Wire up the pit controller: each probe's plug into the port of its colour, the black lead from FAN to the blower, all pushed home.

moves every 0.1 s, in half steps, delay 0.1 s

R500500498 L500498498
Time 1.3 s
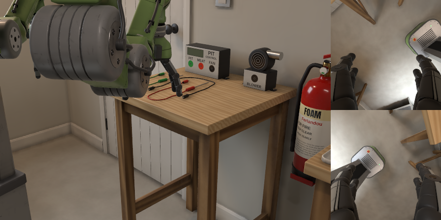C521 R488573483493600503595505530126t518426647i518574647m482574647r482426647e477540411 L398573552503600504516504401126t518574647i518426647m482426647r482574647e394536476

B502501499
B507505498
B515510496
R500500502 B522515493
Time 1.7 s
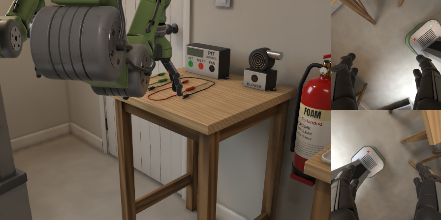C521 R489573485493600504595505530126t518426647i518574647m482574647r482426647e477540414 L399573554503600505515504401126t518574647i518426647m482426647r482574647e395536480

B529519490
B536524489
B542527487
B546530485
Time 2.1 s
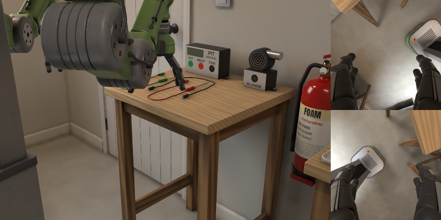C521 R491573498494600504596505527126t518426647i518574647m482574647r482426647e477540425 L404573570503600504513504401126t518574647i518426647m482426647r482574647e397536493

B550532484
B553535483
B556537482
B558538482
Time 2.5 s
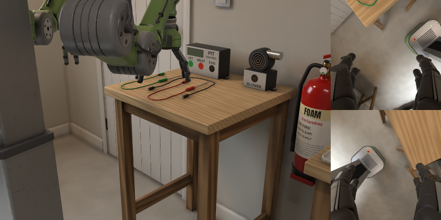C521 R497573522494600504597505522126t518426647i518574647m482574647r482426647e479540448 L413573598504600504508504400126t518574647i518426647m482426647r482574647e402536520

B559538482
B558537482
B556537482
B554535483
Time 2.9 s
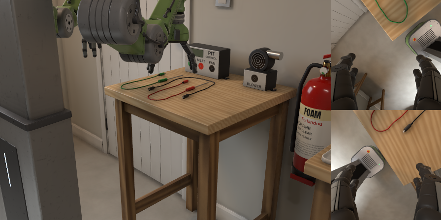C521 R505573549494600504598505517126t518426647i518574647m482574647r482426647e483540475 L426574629504600503502503400126t518574647i518426647m482426647r482574647e410536551

L499496492 B551534483
B547531485
B542528487
B537524489
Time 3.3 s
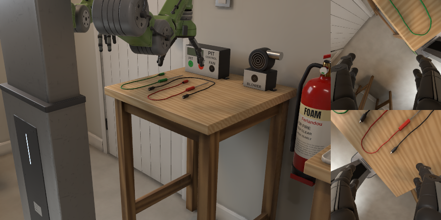C521 R513573570494600504599505512126t518426647i518574647m482574647r482426647e488540499 L437574655504600503497503400126t518574647i518426647m482426647r482574647e418536578

B531520490
B524515492
B517511494
B509507497
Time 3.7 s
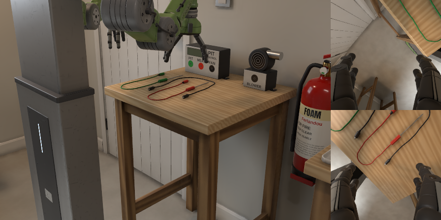C521 R518573583494600504599505509126t518426647i518574647m482574647r482426647e491540513 L445574669504600503494503400126t518574647i518426647m482426647r482574647e424536595

hold
hold
hold
hold
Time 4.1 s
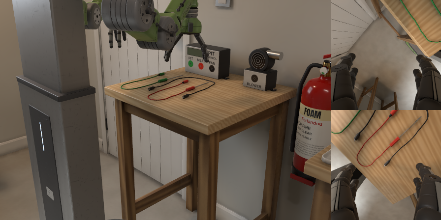C521 R518573583494600505599505509126t518426647i518574647m482574647r482426647e491540516 L445573670504600503494504400126t518574647i518426647m482426647r482574647e425536598

hold
hold
hold
hold
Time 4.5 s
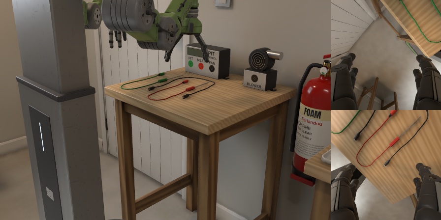C521 R519573584494600505599505509126t518426647i518574647m482574647r482426647e492540516 L446574671504600503494503400126t518574647i518426647m482426647r482574647e425536598

hold
hold
hold
hold
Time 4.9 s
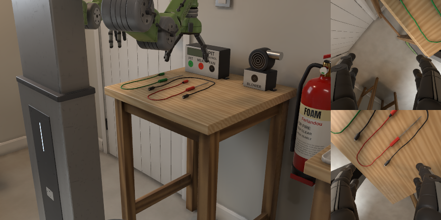C521 R518573584494600505599505509126t518426647i518574647m482574647r482426647e492540516 L445573670504600503494504400126t518574647i518426647m482426647r482574647e425536598

hold
hold
hold
hold
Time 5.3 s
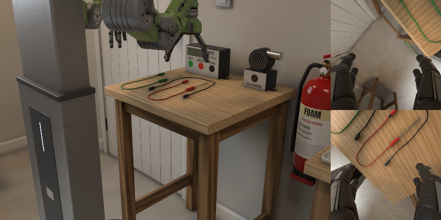C521 R518573584494600505599505509126t518426647i518574647m482574647r482426647e492540516 L446574671504600503494503400126t518574647i518426647m482426647r482574647e425536598

hold
hold
hold
hold
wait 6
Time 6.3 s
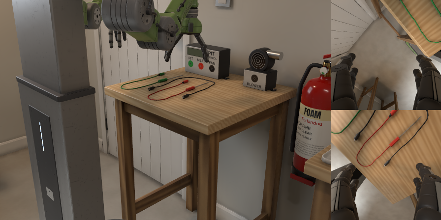C521 R518573584494600505599505509126t518426647i518574647m482574647r482426647e492540516 L446573671504600503494503400126t518574647i518426647m482426647r482574647e425536598

hold
R500500498500490500500t500504500i500496500m500496500r500504500
R500502498502480498500t500510500i500490500m500490500r500510500
R500504498502466498500t500512500i500489500m500489500r500511500
R500506498502450498500t500510500i500489500m500489500r500511500
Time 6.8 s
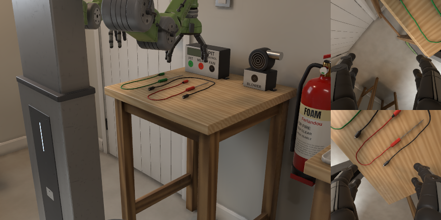C521 R518574584495600505598504519117t518433647i518566647m482566647r482434647e492540516 L446573671504600503494503400126t518574647i518426647m482426647r482574647e425536598

R502508498504434497500t500507500i500489500m500489500r500511500
R502510498505424495500t500505500i500489500m500489500r500511500
R502512498503420496500t500505500i500489500m500489500r500511500
R500512498503420496500t500506499i500489499m500489499r500511499e500504498
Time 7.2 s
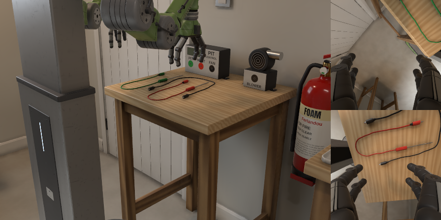C521 R519576584495600504576501565094t518443647i518553647m482553647r482447647e491539515 L446573671504600503494503400126t518574647i518426647m482426647r482574647e425536598

R500510498503420496500t500507500i500489495m500489495r500511495e500506500
R502510498503420496500t500508500i500488490m500488490r500512490e500508500 Le500498500
R502510498504418497500t500509499i500487485m500487485r500513485e500502500
R502512498504418497500t500509495i500489489m500489489r500511489e500504500
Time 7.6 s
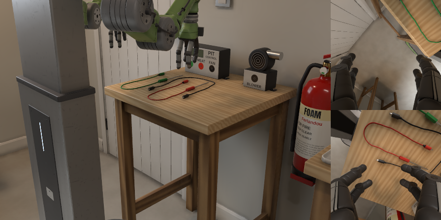C521 R519578584496600504525497597069t518452647i518537640m482537640r482463640e491540515 L446574671504600503494503400126t518574647i518426647m482426647r482574647e425536598

R500510498503418496500t500509491i500497493m500497493r500503493e500500500
R500510498503420496500t500509488i500498498m500498498r500502498e500502500
R502510498503418496500t500511488i500498499m500498499r500502499e500502500 L500498498
R502512498501418496500t500509495i500499500m500499500r500501500e500504500
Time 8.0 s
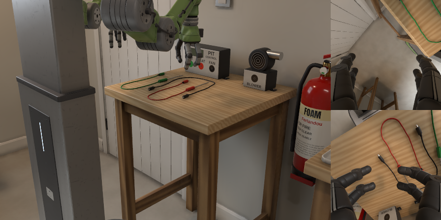C521 R519581584496600503464495593049t518465636i518530631m482530631r482470631e491540515 L446574671504600503494503400126t518574647i518426647m482426647r482574647e425536598

R502510498501418496500t500507502i500487495m500487495r500513495e500502502
R500510498504420497500t500494504i500498500m500498500r500502500e500500500
R500510498504418497500t500498498e500506500 Le500498500
R502510498501418496500t500500495i500505502m500505502r500495502
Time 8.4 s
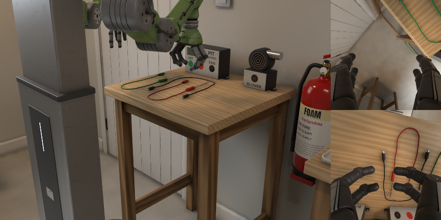C521 R520584584496600503417495555039t518469635i518524629m482524629r482476629e491541515 L446573671504600503494503400126t518574647i518426647m482426647r482574647e425536598

R502510498501418496500t500504496
R500512498502418498500
R500512498502418498500t500505499i500495499m500495499r500505499
R502510498501420496500t500501500i500500501m500500501r500500501
